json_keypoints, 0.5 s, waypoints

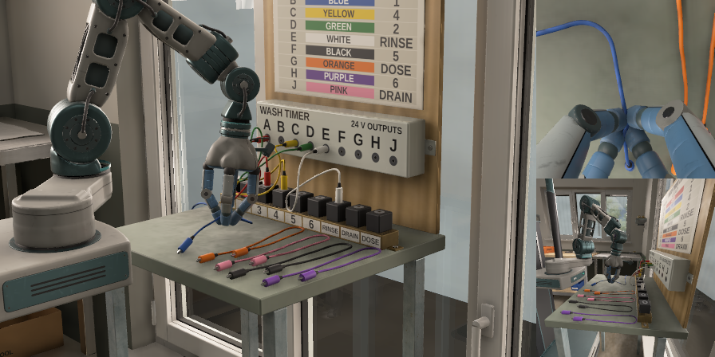R 419 -28 48, -17 0 -99, -68 -72 12, 0, tips 0 -8 159, 12 0 158, 0 8 159, -10 0 160. Base. Camera -643 -1367 523, 64 73 -23, 75 -66 -2
{"arm": {"points": [439.3, -27.8, 166.0, 425.9, -20.5, 46.5, 412.2, -34.9, 48.9], "thumb": [0.0, -7.9, 158.6], "index": [12.2, 0.0, 158.3], "middle": [0.0, 8.3, 158.7], "ring": [-10.4, 0.0, 159.5]}, "base": [0.0, 0.0, 0.000]}

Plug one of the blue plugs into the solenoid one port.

{"arm": {"points": [376.0, -60.7, 247.2, 361.5, -54.3, 127.9, 349.0, -69.7, 130.3], "thumb": [0.0, 15.3, 143.3], "index": [-19.2, 0.0, 137.1], "middle": [0.0, -24.2, 135.7], "ring": [22.8, 0.0, 135.7]}, "base": [0.2, 0.0, 0.000]}
